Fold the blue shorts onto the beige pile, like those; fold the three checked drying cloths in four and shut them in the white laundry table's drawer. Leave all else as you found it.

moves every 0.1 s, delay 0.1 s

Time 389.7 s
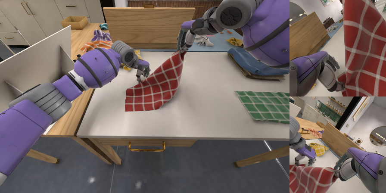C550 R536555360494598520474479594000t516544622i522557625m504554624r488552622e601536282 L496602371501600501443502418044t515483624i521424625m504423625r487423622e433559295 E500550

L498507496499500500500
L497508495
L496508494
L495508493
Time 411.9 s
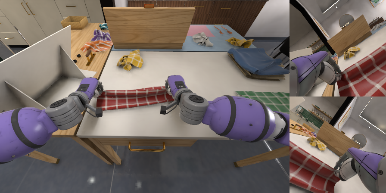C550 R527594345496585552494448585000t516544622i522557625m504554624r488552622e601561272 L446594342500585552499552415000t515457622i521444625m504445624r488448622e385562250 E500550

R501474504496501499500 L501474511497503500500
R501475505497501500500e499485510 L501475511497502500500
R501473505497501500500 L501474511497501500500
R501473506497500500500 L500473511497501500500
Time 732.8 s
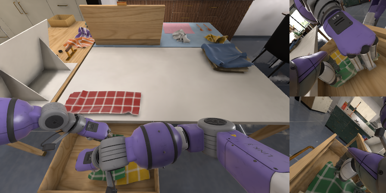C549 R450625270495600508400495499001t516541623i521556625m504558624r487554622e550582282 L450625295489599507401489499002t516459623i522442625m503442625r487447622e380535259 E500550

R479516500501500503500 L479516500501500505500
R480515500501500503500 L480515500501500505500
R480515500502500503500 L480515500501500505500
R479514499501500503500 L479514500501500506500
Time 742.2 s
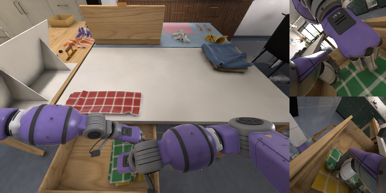C550 R488634271525596511403526499001t516541623i521556625m504558624r487554622e572577281 L489634295512599510401512499002t516459623i522442625m503442625r487447622e396552276 E500550

R510504500500500497500e505497502 L509504500500500499500
R507503500500500498500 L507503500
L503502500500500499500
hold
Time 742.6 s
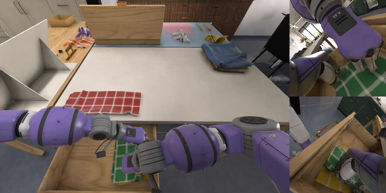C550 R492635271529595511404529499001t516541623i521556625m504558624r487554622e574576281 L493635295513599510401513499002t516459623i522442625m503442625r487447622e399556277 E500550

hold
R500500500 L500500500
hold
R498498500500500501500 L497498500
R494497500500500502500 L494497500500500501500
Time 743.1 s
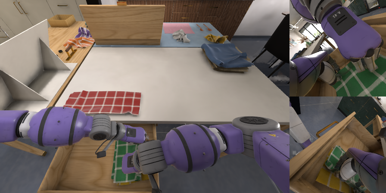C550 R492635271529595511404529499001t516541623i521556625m504558624r487554622e575576281 L492635295513599510401513499002t516459623i522442625m503442625r487447622e399556277 E500550

R490494500500500503500 L490495500
R487492500500500504500 L487493500500500502500
R484490500500500504500 L484489500500500502500
R482488499500500505500 L482488500500500502500e489481496
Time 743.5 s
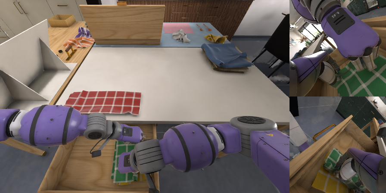C550 R488633271524596511403525499001t516541623i521556625m504558624r487554622e573576281 L488633296511599511401511499002t516459623i522442625m503442625r487447622e396553276 E500550

R481486500500500505500 L481487500500500502500
R482486500500500504500 L482486500499500503500
R482486500499500504500 L482485500
R483485500499500504500 L482485500499500503500
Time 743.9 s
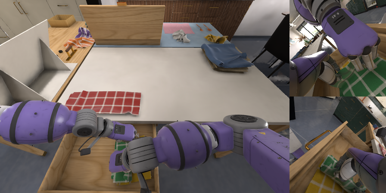C550 R480628270518598510402519499001t516541623i521556625m504558624r487554622e568577283 L480627295508599510400508499002t516459623i522442625m503442625r487447622e391546274 E500550

R484483500499501504500 L484484500499500503500
R485482500499500504500 L485483500498500503500
R485482500499500505500 L485482500
R486482500499500505500 L485482500499500502500
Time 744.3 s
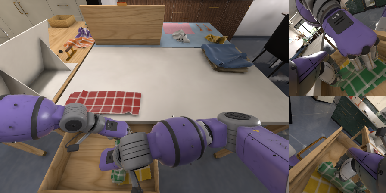C549 R473621271513599509401513499001t516541623i521556625m504558624r487554622e564576285 L473621295505600508400505499002t516459623i522442625m503442625r487447622e387540270 E500550

R488481500499500505500e494495506 L487481500499501502500
R490479500499500505500e495493507 L490479501499500502500
R495478500499500504500 L496478500499500502500
R500478500 L500478500
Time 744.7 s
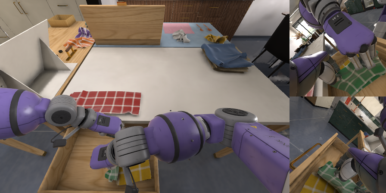C550 R468611270505600507400505499001t516541623i521556625m504558624r487554622e561574288 L468611295502600507400502499002t516459623i522442625m503442625r487447622e383534264 E500550

R505478500500500502500 L505478500500500502500
R508480501 L508480501e504489507
R513488500 L513488500
R515497500 L515497500
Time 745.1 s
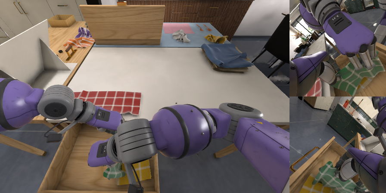C549 R471604271503600507400503499001t516541623i521556625m504558624r487554622e563571289 L470604296500600508400500499002t516459623i522442625m503442625r487447622e383531265 E500550

R513501500 L514501500499500500500
R509502500 L510502500
R505501500
hold
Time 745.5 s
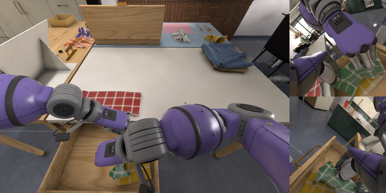C550 R475604270503600507400503499001t516541623i521556625m504558624r487554622e568570288 L475604295500600507400500499002t516459623i522442625m503442625r487447622e386531270 E500550

hold
hold
hold
hold
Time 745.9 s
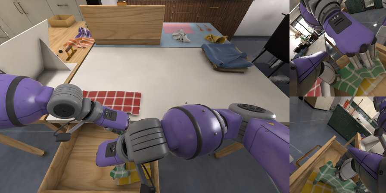C550 R476604271503600507400503499001t516541623i521556625m504558624r487554622e569570288 L475604295500600507400500499002t516459623i522442625m503442625r487447622e386531270 E500550

hold
hold
hold
hold
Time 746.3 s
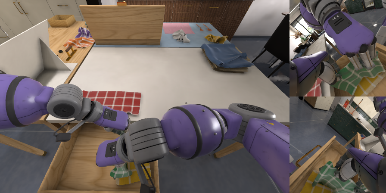C550 R476604271503600507400503499001t516541623i521556625m504558624r487554622e569570288 L475604295500600507400500499002t516459623i522442625m503442625r487447622e386531270 E500550

hold
hold
hold
hold
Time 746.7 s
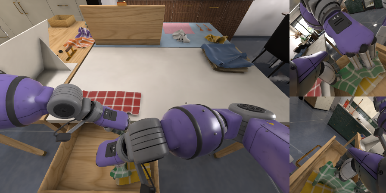C550 R476604271503600507400503499001t516541623i521556625m504558624r487554622e569570288 L475604295500600507400500499002t516459623i522442625m503442625r487447622e386531270 E500550

hold
hold
hold
hold
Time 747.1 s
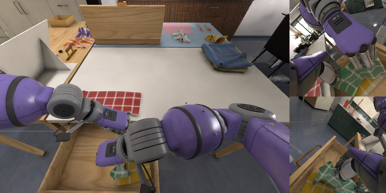C550 R476604271503600507400503499001t516541623i521556625m504558624r487554622e569570288 L475604295500600507400500499002t516459623i522442625m503442625r487447622e386531270 E500550

hold
hold
R500504500 L500503500
R499507500 L499507500
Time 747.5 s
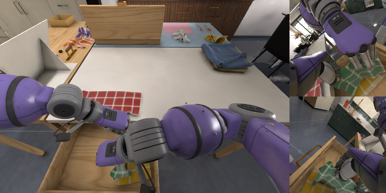C550 R475604271503600507400503499001t516541623i521556625m504558624r487554622e569570288 L475604295500600507400500499002t516459623i522442625m503442625r487447622e386531270 E500550

R497512500 L497512500
R495514500 L495514500
R490515500500500499500 L490516500
R485516500 L486516500
